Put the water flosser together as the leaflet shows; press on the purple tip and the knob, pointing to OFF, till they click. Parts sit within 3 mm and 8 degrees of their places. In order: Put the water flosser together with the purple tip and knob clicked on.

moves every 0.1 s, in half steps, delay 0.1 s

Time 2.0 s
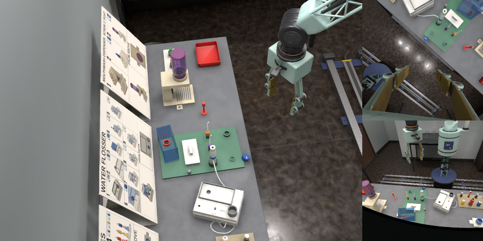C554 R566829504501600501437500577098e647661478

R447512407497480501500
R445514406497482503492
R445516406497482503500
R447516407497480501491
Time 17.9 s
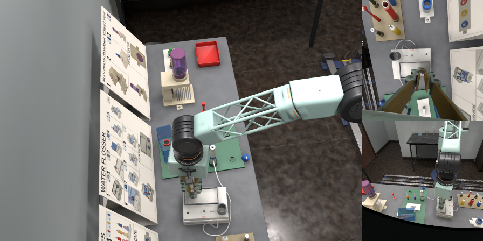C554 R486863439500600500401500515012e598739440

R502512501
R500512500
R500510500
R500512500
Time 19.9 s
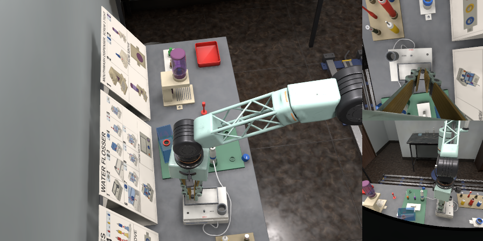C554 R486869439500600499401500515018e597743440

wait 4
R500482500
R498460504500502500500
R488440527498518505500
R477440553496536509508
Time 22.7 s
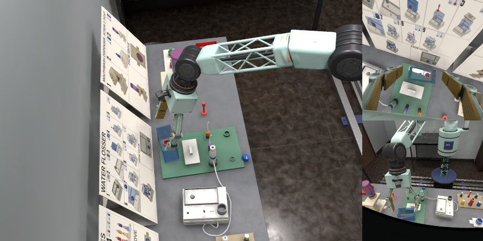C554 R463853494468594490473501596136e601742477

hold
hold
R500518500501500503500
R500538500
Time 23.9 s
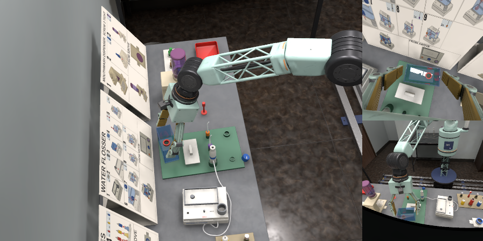C554 R463865494466594491473500596136e600748477

hold
R499500502500500500460
R499500502500500500460
R500500500500500500460
R501500498500500500460
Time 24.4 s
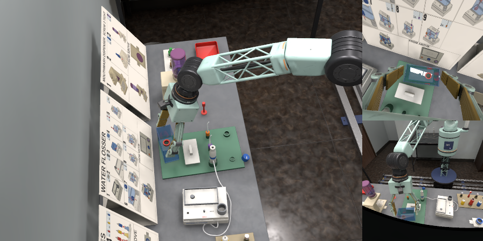C554 R462865494466594491473500596125e600748477

R500500500500500500460
R500500500500500500490
R500500500500500500490
R500500500500500500490
hold
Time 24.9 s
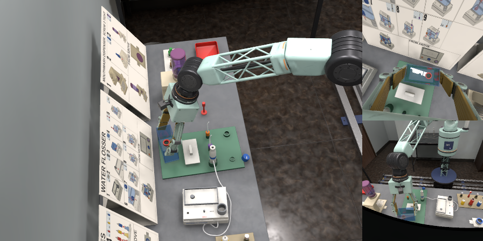C554 R463865494466594491473500596109e600747477

hold
hold
hold
R500482500
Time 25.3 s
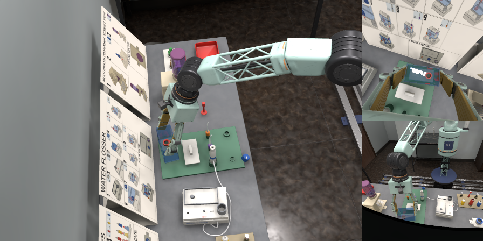C554 R463865494466594491473500596109e600748477

R500464500
R503448497500496500500
R507446490501490498500
R518444469504474495500
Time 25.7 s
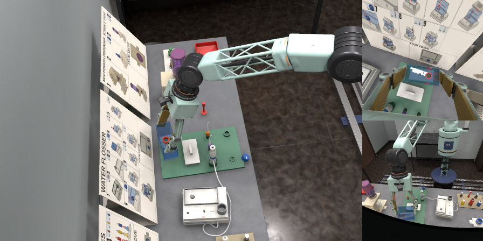C554 R463859494466593490472500596109e601743477

R529438445506456492500
R540442424505444489500
R546452411502440490500
R552464407501438492500
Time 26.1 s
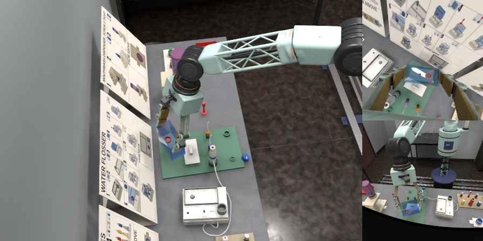C554 R468846484472595486447497584109e603732473

R553470405499438493500
R552476403497438492500
R552482403494438493500
R552486403493438495500
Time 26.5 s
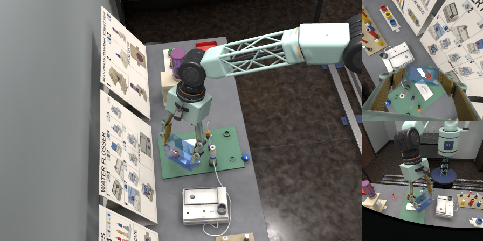C554 R479840464483596477415498553109e604723465

R552492403490438498500
R550504406490442498500
R544516419489448500500
R527538449492468499500
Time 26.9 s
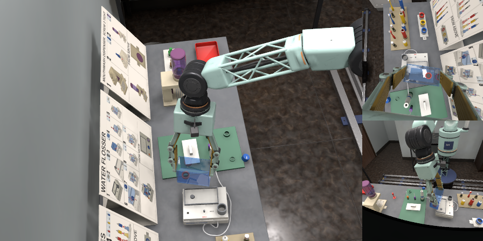C554 R490838445495595469401499512109e605719458

R511552481
R502556496
R500544500
R500524500
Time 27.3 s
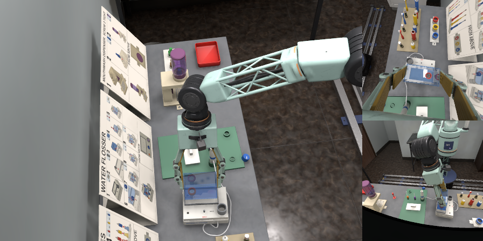C554 R493847438501594466400500497109e602725456

hold
hold
hold
hold
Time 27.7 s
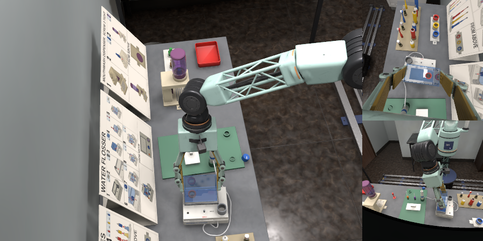C554 R493851438500594465400499498109e602726456

hold
hold
R500502500
R502504501498498499500
R502508501
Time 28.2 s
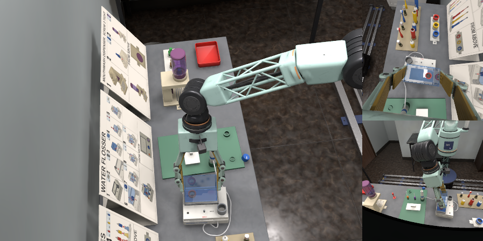C554 R494851438500594465400500498109e602726456

R499510502
R500510500
R500510500
R502510501
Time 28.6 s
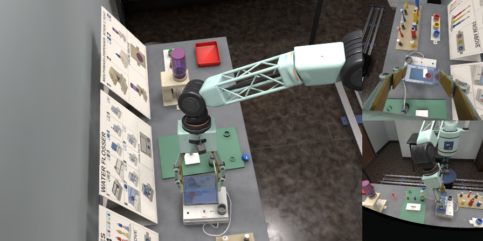C554 R494853438501594465400500497109e601728457

R500510500
R500506500
R500502500
hold
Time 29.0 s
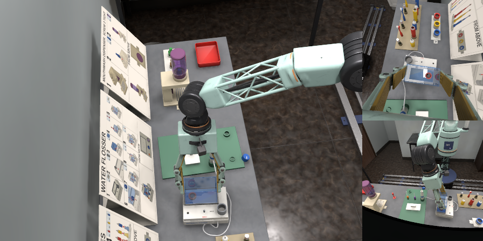C554 R494854438501594465400500497109e601729457

hold
R500500500500500500515
hold
hold
hold
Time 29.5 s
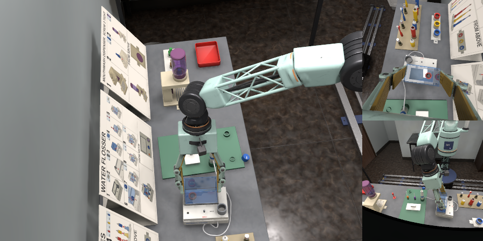C554 R494854438501594465400500497114e601729457

hold
hold
R500480500
R500458500
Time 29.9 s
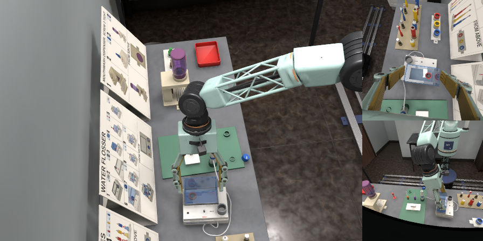C554 R494854438501594465400500497124e601729457

R502432501
R501424507501502498500
R502438540504512495500
R502464575507524490500
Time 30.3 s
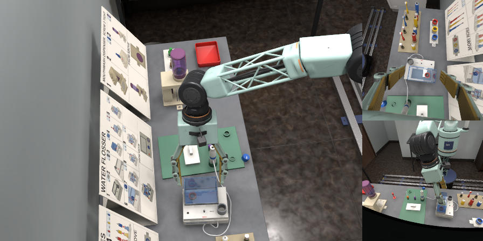C554 R494840439500594465400500499124e603722457

R504488600508534486500
R505502607510536487491
R507508608511536490500
R505510607511538490477
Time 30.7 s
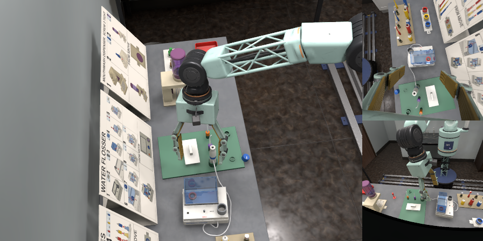C554 R495838460501596471403507523124e605720465

R505512607511538490500
R505514607513538490472
R504516609515536491500
R505520607514538493480
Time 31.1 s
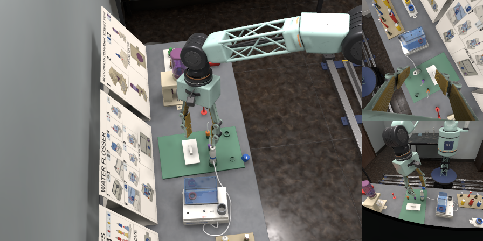C554 R496840483500598478414511550086e606724475

R506524605514538493500
R506522605513538495480
R503526606513538495500
R503530606513538495480
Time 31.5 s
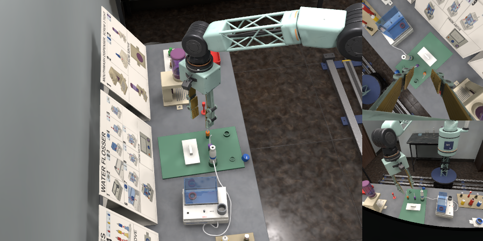C554 R497844505500599486432511572057e606730484

R504534605512538497500
R506540601514538498488
R504546596513538499500
R501552588513536499500
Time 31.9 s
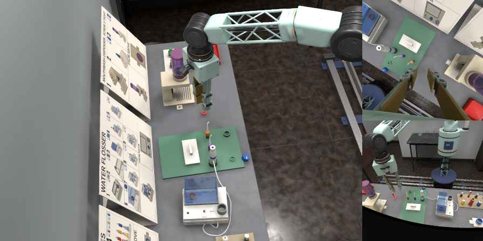C554 R498851527501600493455506589036e606740493

R500548565511528500500
R500538539508518501500
R499520517506510501500
R499506506
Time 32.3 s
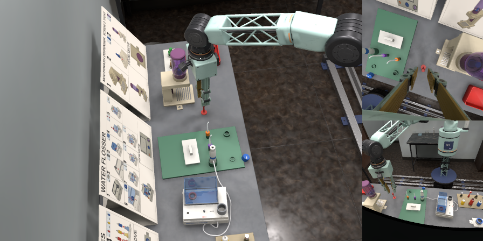C554 R498860539500600498472502596036e606752499

R498500499504500502500
R500500500
hold
hold
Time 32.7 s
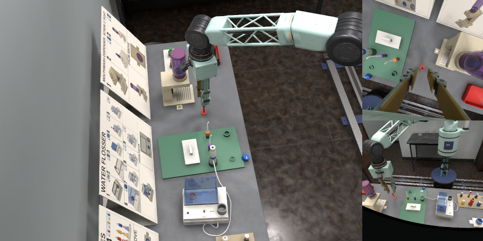C554 R498860539500600500473500596036e606750498

hold
hold
hold
R501514498500500500495
R502526496
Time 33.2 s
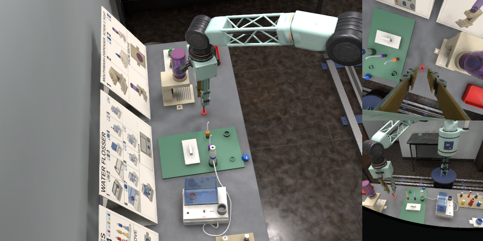C554 R498860539500600500472500596036e606750498

R502530496
R500518500
R499508502502502501500
hold
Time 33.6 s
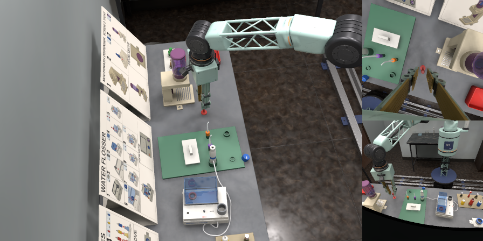C554 R498865539500600500473500596031e606752498

R500500500500500500500
R500498500
hold
hold
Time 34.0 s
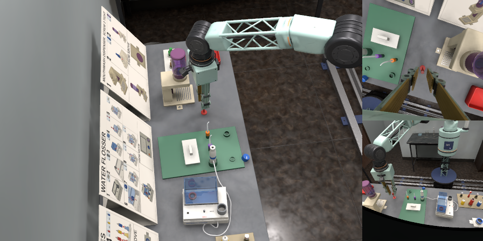C554 R498866539500600500473500596031e605752498

R500500500500500500469
hold
hold
hold
hold
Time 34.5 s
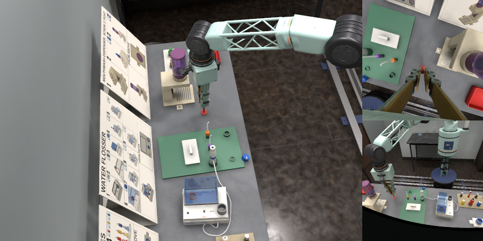C554 R498866539500600500473500596012e605752498

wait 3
R500482500
R500464500
R500448500
R499448497
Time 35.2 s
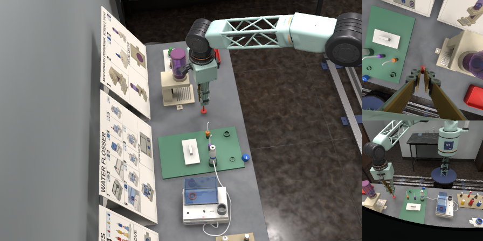C554 R498862539500600500473500596011e606750498

R498444484499502497500
R497436466501504498500
R494434440501504498500
R491434422500506500500
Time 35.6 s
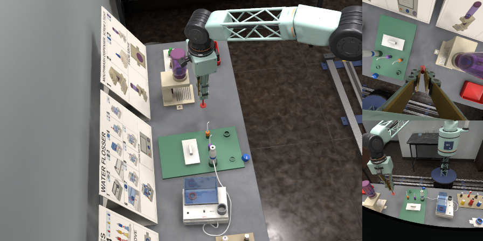C554 R498850536500600500474500597011e607741496

R489440410499506497500
R488446407499506497500
R486454402499506497500
R487460400498506499500
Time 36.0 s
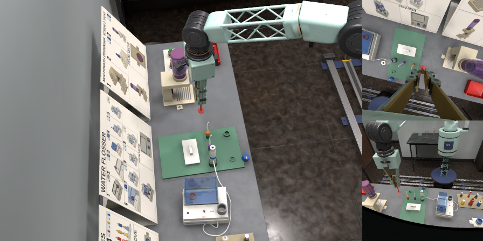C554 R495837518499600501479499598011e607728484

R487462400498506499500
R488468398496508498500
R487470396496508498500
R487472396498506499500
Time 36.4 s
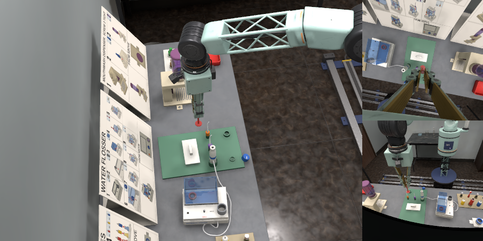C554 R493829496500600501484499599011e606720472

R485476395498506499500
R485478395498506499500
R486482393498506499500
R486484393498506499500
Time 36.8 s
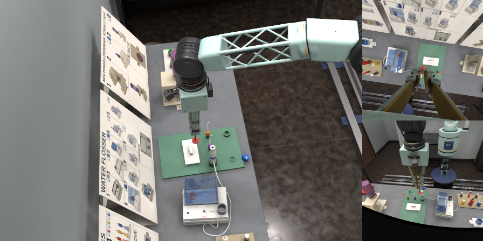C554 R490824474500600501489500599011e605717459

R486486393498506499500
R486492393497506501500
R488500398497506501500
R488508409497506501500
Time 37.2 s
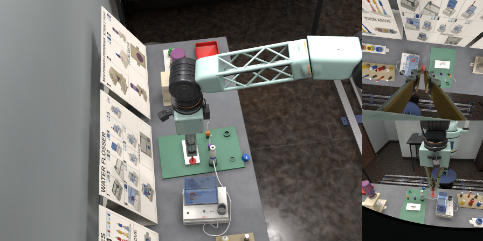C554 R488821451500600500494500600011e604718447

R493532442
R497552477
R498562499
R499562502
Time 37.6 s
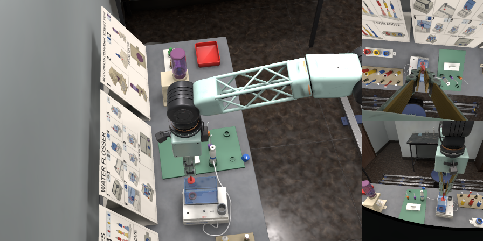C554 R486827438500600500496500600011e602723439

R501564503
R500560500
R500550500
R500542500
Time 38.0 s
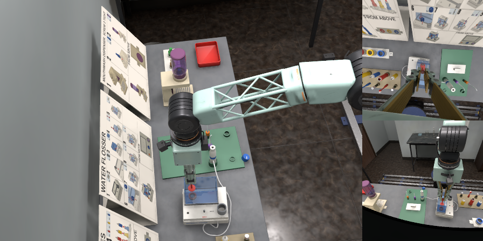C554 R486840438501600499496501600011e601728440

R500526500
hold
hold
hold
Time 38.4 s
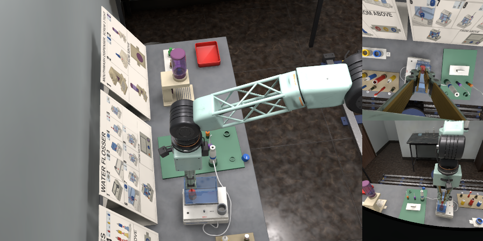C554 R486846438500600499496501600011e600730440

hold
R500502500
hold
hold
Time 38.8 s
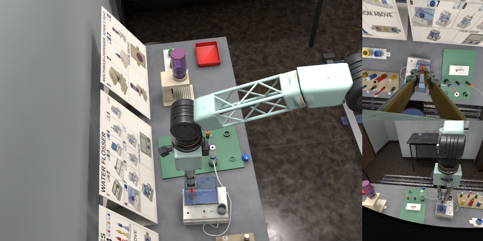C554 R486845438500600499496501600011e600730440

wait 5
R500502500
R499506502501502498500
R499510502502504496500
R500512500
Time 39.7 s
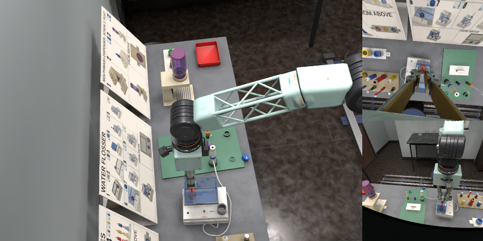C554 R486846439500600499497501600011e600731440

R501510498
R500510500
R500512500
R500512500
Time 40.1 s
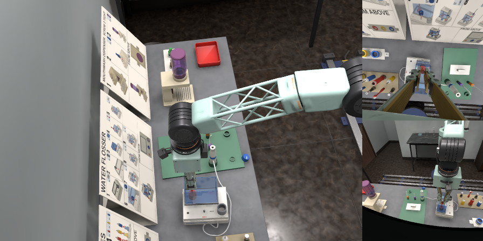C554 R486848438502600500498500600011e599734440

R500510500
R500508500
hold
hold
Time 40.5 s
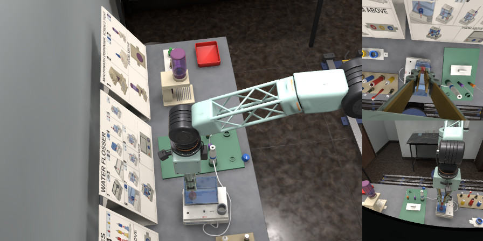C554 R486851439502600500498500600011e599735440

hold
hold
R500500500498500499510
R500500500498500499504
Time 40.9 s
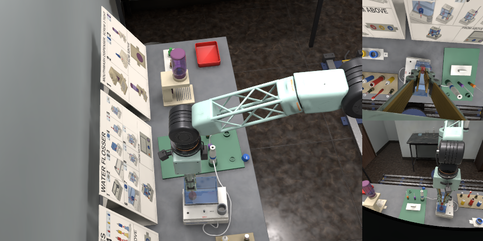C554 R486851438501600500498500600011e599735440

hold
R500500500
hold
hold
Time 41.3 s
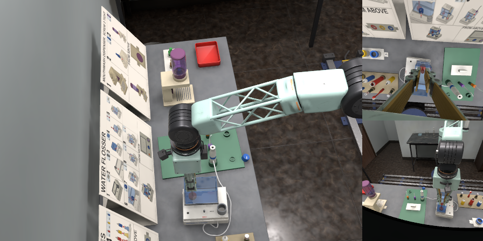C554 R486850438502600499498501600015e599735440

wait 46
R500480500
R499456502
R499430506502504501500
R500428520502512501500
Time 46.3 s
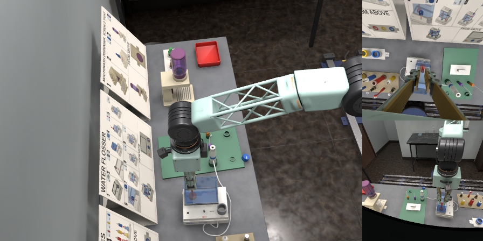C554 R486846439502600499498501600016e599733440

R500454555503536499500
R499492591504558500505
R498526608504570500500
R500536609505572502510
